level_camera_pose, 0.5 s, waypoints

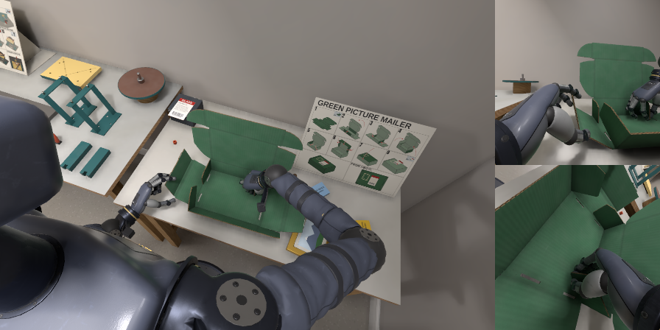R 76 863 403, 30 95 8, -89 24 39, 18, tips 16 41 123, 21 59 126, 3 90 121, -12 91 124, -28 104 102. L -238 809 381, 79 46 40, 2 64 -77, 64, tips 15 -10 124, 29 -92 125, -1 -86 124, -10 -40 66, -21 -39 60. Base. Camera 885, 4 85 52, 100 -4 0
R519716351530595508411524539018t500500500i500500500m500500500r500500500l500500500 L440702345579546540502564423064t500500500i500500500m500500500r500500500l500500500 B500500500

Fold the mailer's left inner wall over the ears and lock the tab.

R519720349532595503412528538004t502519491i500497499m502504501r499512499 L449702347582548531493562422053i491517500m513505502 B500500499
